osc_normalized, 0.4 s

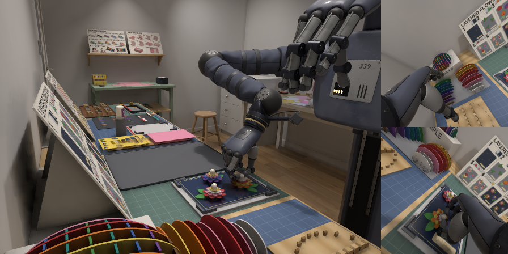R 478 -41 34, 0 0 -100, 99 14 0, 8, tips 18 30 107, 18 60 107, 7 44 63, -11 43 56, -22 41 51. L 563 206 315, 0 0 -100, -100 0 0, 96, tips 15 12 123, 21 -106 124, 4 -106 125, -13 -107 122, -28 -104 102. Base. Camera 896 445 345, -46 -85 -26, -88 48 2

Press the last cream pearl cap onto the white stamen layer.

[0.002, -0.001, 0.011, 0.000, 0.000, 0.000, 0.59, -0.010, -0.049, 0.003, -0.009, 0.070, 0.002, 0.000, -0.009, 0.055, 0.005, -0.017, 0.037, 0.004, -0.019, 0.035, 0.000, 0.000, 0.000, 0.000, 0.000, 0.000, -1.00, 0.000, 0.000, 0.000, 0.000, 0.000, 0.000, 0.000, 0.000, 0.000, 0.000, 0.000, 0.000, 0.000, 0.000, 0.000, 0.000, 0.000, 0.000]
